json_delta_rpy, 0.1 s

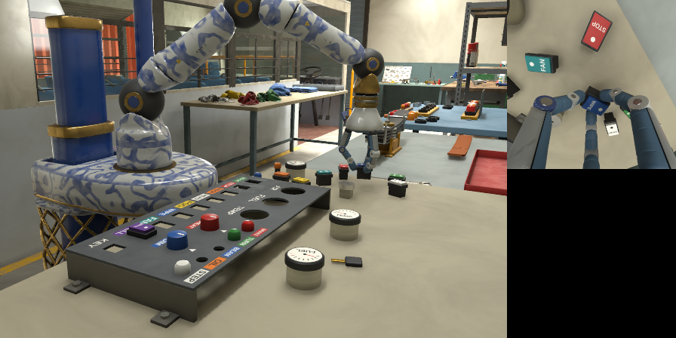R 560 246 58, 1 -1 -100, 94 33 1, 26, tips 0 -19 146, 19 11 146, -19 11 146. Base. Camera 847 -855 322, -46 85 -24, 88 48 1

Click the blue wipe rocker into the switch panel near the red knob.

{"arm": {"position": {"x": -6.9, "y": -19.8, "z": 8.9}, "rotation": {"roll": 0.1, "pitch": 0.4, "yaw": -0.5}, "grip": 0.08}}
